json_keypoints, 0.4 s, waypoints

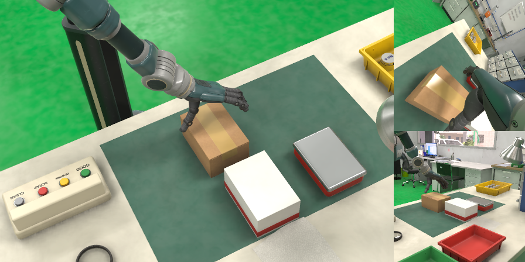R 406 -318 112, 18 -19 -97, 70 72 -1, 96, tips 15 -30 112, 21 124 112, 4 124 113, -13 125 110, -29 120 89. Camera 749 -1192 1254, -25 57 -78, 94 32 -7
{"arm": {"points": [384.9, -296.2, 227.9, 365.6, -360.0, 112.5, 446.5, -276.9, 111.3], "thumb": [15.0, -30.4, 111.8], "index": [20.9, 123.7, 112.0], "middle": [3.8, 124.2, 113.4], "ring": [-12.6, 125.0, 109.8], "little": [-29.2, 120.5, 88.6]}}

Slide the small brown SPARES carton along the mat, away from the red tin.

{"arm": {"points": [383.6, -298.1, 208.9, 364.2, -361.9, 93.5, 445.1, -278.8, 92.2], "thumb": [15.0, -21.7, 117.9], "index": [20.9, 114.6, 119.1], "middle": [3.8, 114.1, 120.6], "ring": [-12.6, 114.6, 117.6], "little": [-28.2, 114.0, 95.1]}}
